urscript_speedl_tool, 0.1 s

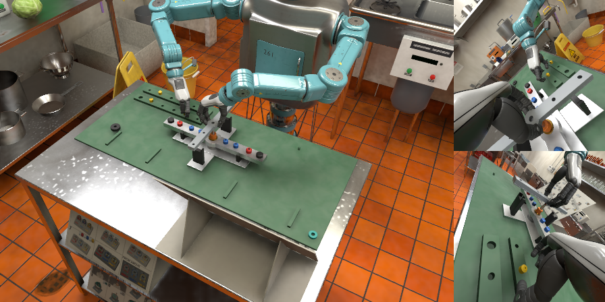R -151 944 1189, 0 100 0, 27 0 -96, 35, tips 15 13 111, 16 81 112, 6 43 74. L -36 851 1016, -1 100 -2, 89 0 -45, 28, tips 16 -24 124, 21 -66 125, 5 -67 126. Base. Camera 978, 1 70 72, 100 -1 0

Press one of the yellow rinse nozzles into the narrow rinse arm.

speedl(in_tool([0.009, -0.008, 0.041, 0.00, 0.00, 0.00]), a=5) # right
rq_move(177) # right
set_thumb([0.011, 0.051, -0.050]) # right
set_index([0.009, -0.052, -0.044]) # right
set_middle([0.000, 0.000, 0.000]) # right
speedl(in_tool([-0.011, 0.001, 0.021, 0.00, -0.02, 0.08]), a=5) # left
rq_move(221) # left
set_thumb([0.005, -0.012, -0.002]) # left
set_index([0.000, 0.000, 0.000]) # left
set_middle([0.000, 0.000, 0.000]) # left
set_base([0.000, 0.000, 0.00])
